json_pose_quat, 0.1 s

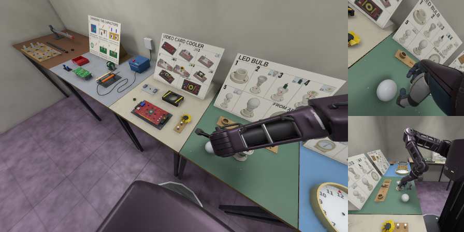R 393 -10 80, 0 0 -100, 98 -19 0, 18, tips 14 18 90, 14 61 92, 5 37 63, -8 34 56, -18 33 50. Base. Camera 113 40 549, 50 32 -80, 54 -84 0
{"arm": {"position": [0.393, -0.010, 0.080], "rotation": [0.003, 0.772, 0.635, 0.000], "gripper": 0.018, "thumb": [0.014, 0.018, 0.090], "index": [0.014, 0.061, 0.092], "middle": [0.005, 0.037, 0.063], "ring": [-0.008, 0.034, 0.056], "little": [-0.018, 0.033, 0.050]}, "base": [0.000, 0.000, 0.000]}

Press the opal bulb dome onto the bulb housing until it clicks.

{"arm": {"position": [0.388, 0.003, 0.070], "rotation": [0.001, 0.772, 0.636, 0.002], "gripper": 0.019, "thumb": [0.014, 0.018, 0.091], "index": [0.013, 0.061, 0.092], "middle": [0.005, 0.037, 0.062], "little": [-0.017, 0.033, 0.049]}}
